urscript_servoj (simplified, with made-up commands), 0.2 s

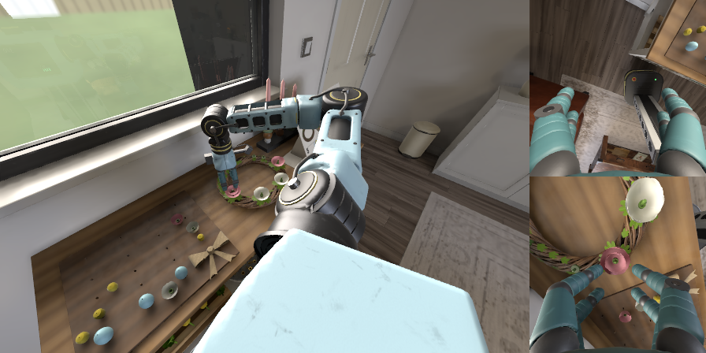R joints 46 97 -52 118 -89 82 70, 367 -422 128, 1 0 -100, -67 74 0, 37, tips 19 -27 131, 19 27 131, -19 27 131, -19 -27 131. L joints 119 81 -92 126 -70 108 -42, 345 306 283, 0 0 -100, 0 -100 0, 112, tips 19 66 131, 19 -66 131, -19 -66 131, -19 66 131. Torso joints 699. Base. Head -67 45. Camera 84 -75 582, 27 -65 -71, -92 -39 0
right: servoj([0.8001, 1.6901, -0.9056, 2.0556, -1.5463, 1.4360, 1.2234])
right: rq_move(170)
right: set_thumb([0.019, -0.027, 0.131])
right: set_index([0.019, 0.027, 0.131])
right: set_middle([-0.019, 0.027, 0.131])
right: set_ring([-0.019, -0.027, 0.131])
left: servoj([2.0712, 1.4111, -1.6125, 2.2018, -1.2286, 1.8841, -0.7268])
left: rq_move(0)
left: set_thumb([0.019, 0.066, 0.131])
left: set_index([0.019, -0.066, 0.131])
left: set_middle([-0.019, -0.066, 0.131])
left: set_ring([-0.019, 0.066, 0.131])
set_torso([0.699])
set_base([0.000, 0.000, 0.0000])
set_head([-1.1684, 0.7898])

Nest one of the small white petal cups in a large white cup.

right: servoj([0.8222, 1.5545, -0.8526, 2.0758, -1.5978, 1.5450, 1.5568])
right: set_middle([-0.019, 0.028, 0.131])
right: set_ring([-0.019, -0.028, 0.131])
left: servoj([2.0708, 1.4099, -1.6129, 2.2003, -1.2289, 1.8837, -0.7272])
set_base([0.000, 0.000, 0.0001])
